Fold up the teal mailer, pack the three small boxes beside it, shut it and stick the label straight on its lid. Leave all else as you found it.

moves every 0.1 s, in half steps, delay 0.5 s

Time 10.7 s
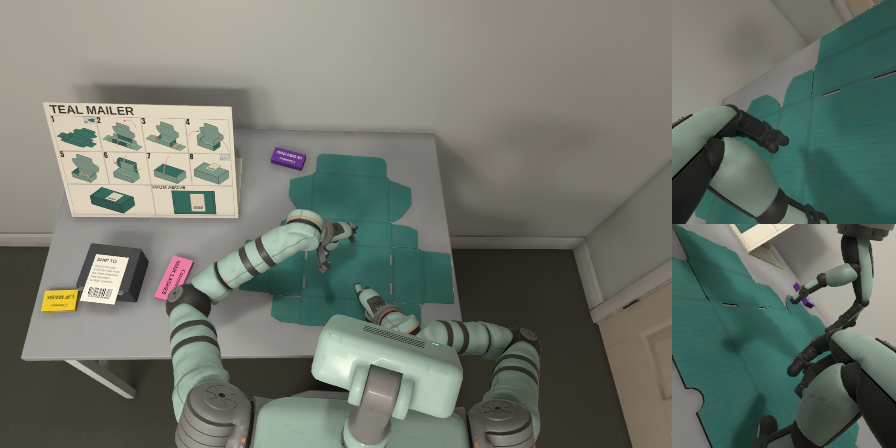C561 R539784350493598517462482591028t513511591i513567591m506537562e622768322 L524777386501600500419501442069t513502604i517421607m504419605e444759339

L484514507501534501500t500502500i500497498
L486512506503534500500i500497498e517504506
L490506504501522499500i500497498
L497500500500508500500t500495501i500495499m500502500
Lt501487501i501500500m500504500
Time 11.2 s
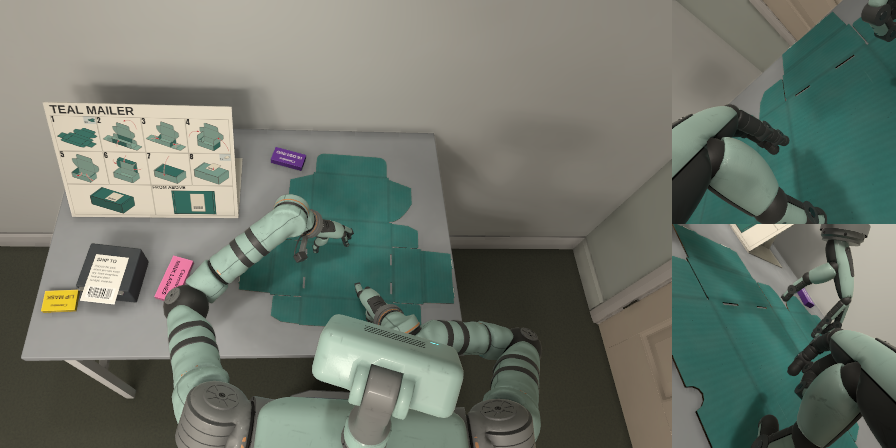C561 R539784350493598516462482591028t513511591i513567591m505537562e622768322 L520782388501600500404501472067t513500605i517421607m504421605e443759338

L500498497t501480500i500506501m500507500
Lt501482499i500509501
Lt499511499i500498498m500496500
R500498497 Lt499517499
L500496497
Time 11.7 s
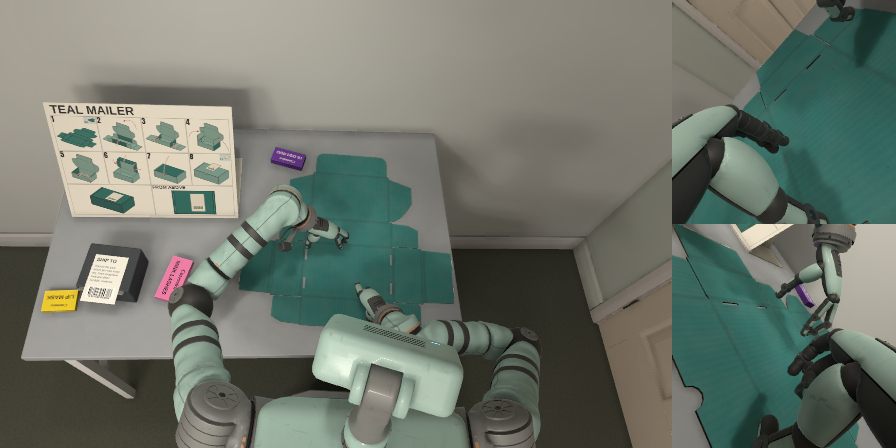C561 R539784350493598516462482591028t513511591i513567591m505537562e622768323 L517785390501600500400501495069t513501605i517420607m504420605e446759339

hold
hold
R502510490 L499510499
R500522483 L499522499
R499528479 L500526497
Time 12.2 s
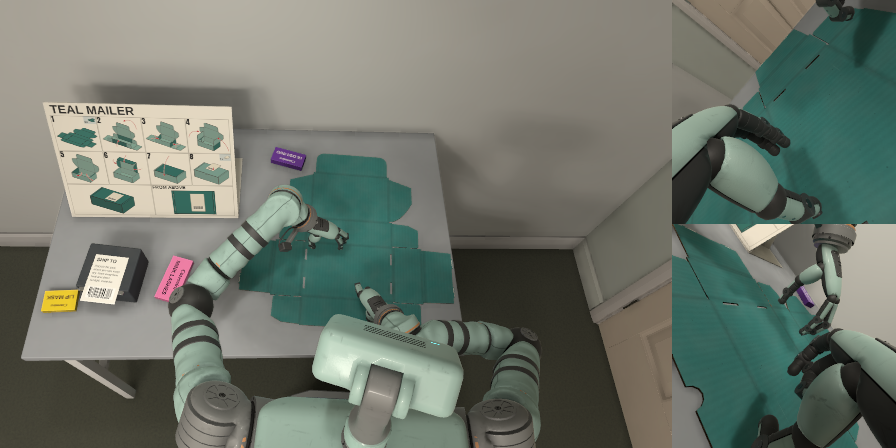C561 R539784350493598516462482591028t513511591i513567591m505537562e622768322 L517785390501600500400501495060t513495605i518422606m504421605e446759339

R497530477 L499526499
R497526480 L499526499
R499520484 L500522497
R500508492 L500514497
L500508497
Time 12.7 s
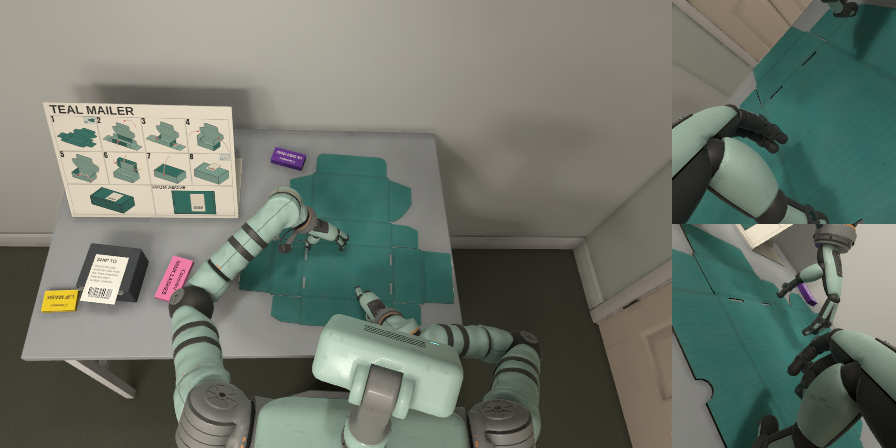C561 R540787348494598516462482591028t513511591i513567591m505537562e623770321 L517788390501600500400501495070t512502604i518419605m503419605e446760338

L499510499
R500498500 L499512499
L499512499
L499512499
Lm500499502
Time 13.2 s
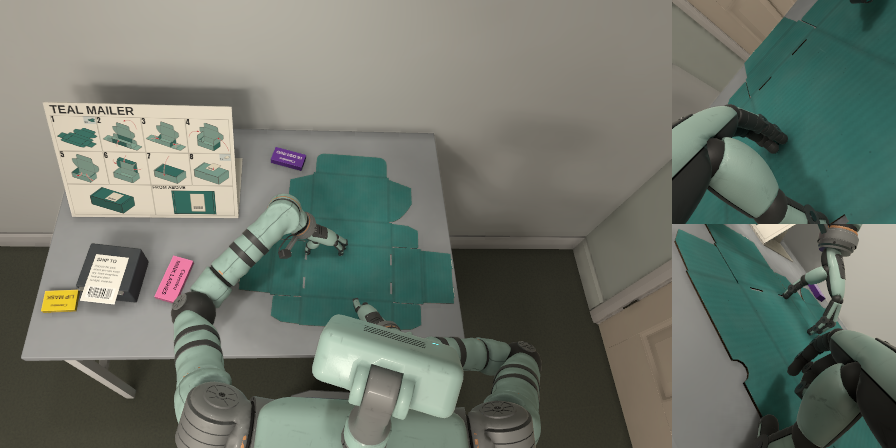C561 R539793344493598517462482591028t513511591i513567591m505537562e623773316 L517794390502600500400502495070t512502604i518419605m503419605e447764336

Lt501500501
hold
R500498500 Lt501499501
Lm500498502
R500498503 Lt501499500
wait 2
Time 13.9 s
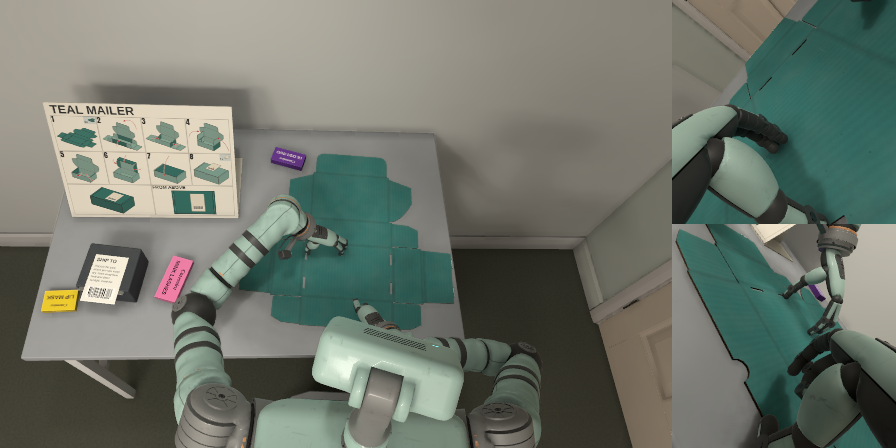C561 R539793344493598517462482591028t513511591i513567591m505537562e624773316 L517794390502600501400502495070t512503604i518419605m503420605e447764336

Lm500497501
hold
R500506500e504494504 L499516499
R501516501 L499518499
R501520504 L499520499
R500516506 L499520499497500503500
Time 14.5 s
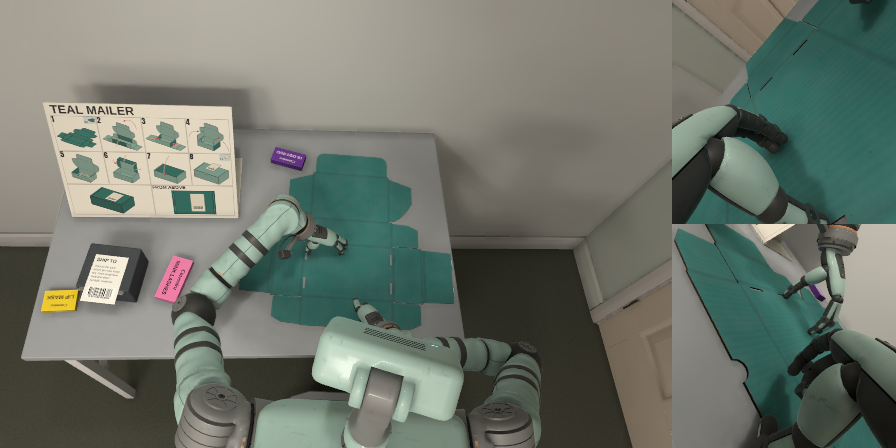C561 R539794344493598517462482591028t513511591i513567591m505537562e624773316 L517794390503600501400503495070t513502605i518419605m504420605e447764336

R501508504 Lt501499500m499496502
R501508504
Lt501498500
hold
hold
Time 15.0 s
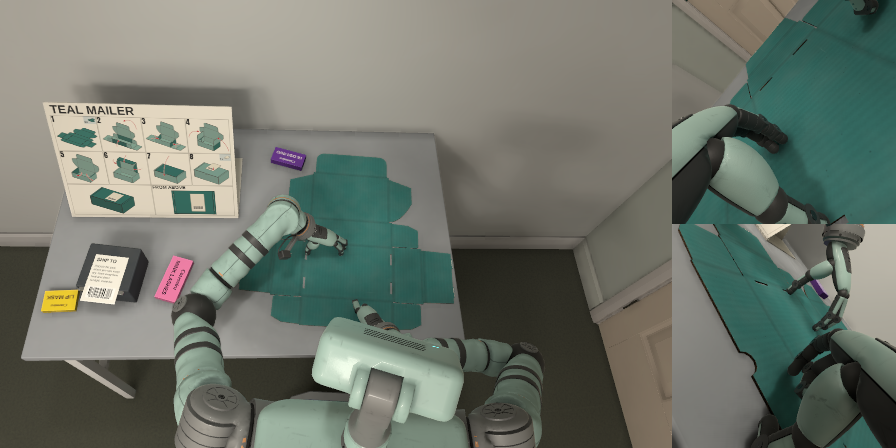C561 R539797345493598517462482591028t513511590i513567591m505537562e625773316 L517794390503600501400503495070t513503605i518419605m504420605e447764336

R500506511 Lm500496501
R500506517 L499520499499500504500
R501504518
R501504518 Lt502499500m500496501
R501504516t499500500
Rt498501500
